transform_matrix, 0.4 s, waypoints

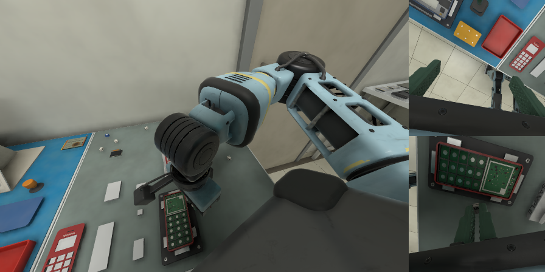R 340 -106 55, 0 0 -100, 99 15 0, 9. L 417 365 213, 0 0 -100, 0 -100 0, 110. Base. Head -35 43. Camera 214 -47 405, 60 -42 -68, -57 -82 0
right matrix: -0.150 0.989 -0.003 0.340 0.989 0.150 0.000 -0.106 0.001 -0.003 -1.000 0.055; gripper: 0.009
left matrix: 1.000 0.001 0.000 0.417 0.001 -1.000 0.000 0.365 0.000 0.000 -1.000 0.213; gripper: 0.110
base: 0.000 0.000 0.000
head: -0.609 0.751

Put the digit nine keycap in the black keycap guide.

right matrix: 0.133 0.991 -0.001 0.326 0.991 -0.133 0.000 -0.083 0.000 -0.001 -1.000 0.055; gripper: 0.008
left matrix: 1.000 0.000 0.000 0.417 0.000 -1.000 0.000 0.365 0.000 0.000 -1.000 0.213
